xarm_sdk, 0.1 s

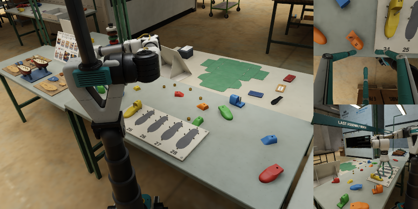R 411 139 142, 0 0 -100, -93 -36 0, 69, tips 0 -41 200, 35 20 200, -35 20 199. Base. Camera -862 -276 954, 82 4 -57, -1 -100 -10
arm.set_servo_cartesian([410.8, 138.8, 142.3, 179.9, -0.2, -68.8])
arm.set_gripper_position(334)
arm.move_thumb(0.0, -40.9, 199.7)
arm.move_index(35.2, 20.3, 199.9)
arm.move_middle(-35.5, 20.2, 199.3)
base.move(0.0, 0.0, 0.0)

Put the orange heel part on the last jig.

arm.set_servo_cartesian([426.9, 142.6, 142.4, 179.8, -0.2, -94.6])
arm.move_index(35.1, 20.3, 200.0)
arm.move_middle(-35.6, 20.1, 199.2)
base.move(0.0, 0.2, 0.0)
